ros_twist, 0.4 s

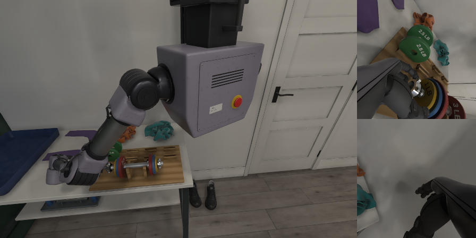R 499 -312 1232, 22 -6 -97, 97 11 21, 96, tips 15 -12 123, 26 105 124, 5 106 125, -16 106 122, -40 102 103. L 348 376 913, -36 -92 -12, -78 23 59, 40, tips 15 -10 124, 24 -87 125, 5 -43 73, -11 -41 65, -27 -38 59. Base. Camera -424 364 1590, 75 -43 -51, -51 -86 -2

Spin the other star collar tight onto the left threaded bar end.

right_twist: {linear: {x: 0.000, y: 0.000, z: 0.000}, angular: {x: 0.00, y: 0.00, z: 0.00}}
right_gripper: {position: 0.096}
right_thumb: {thumb_x: 0.000, thumb_y: 0.000, thumb_z: 0.000}
right_index: {index_x: 0.000, index_y: 0.000, index_z: 0.000}
right_middle: {middle_x: 0.000, middle_y: 0.000, middle_z: 0.000}
right_ring: {ring_x: 0.000, ring_y: 0.000, ring_z: 0.000}
right_little: {little_x: 0.000, little_y: 0.000, little_z: 0.000}
left_twist: {linear: {x: -0.025, y: 0.010, z: 0.040}, angular: {x: -0.03, y: 0.13, z: 0.05}}
left_gripper: {position: 0.052}
left_thumb: {thumb_x: 0.000, thumb_y: 0.016, thumb_z: 0.000}
left_index: {index_x: 0.003, index_y: -0.020, index_z: 0.002}
left_middle: {middle_x: 0.000, middle_y: 0.000, middle_z: 0.000}
left_ring: {ring_x: 0.000, ring_y: 0.000, ring_z: 0.000}
left_little: {little_x: 0.001, little_y: 0.001, little_z: 0.003}
cmd_vel: {linear: {x: 0.000, y: 0.000}, angular: {z: 0.000}}
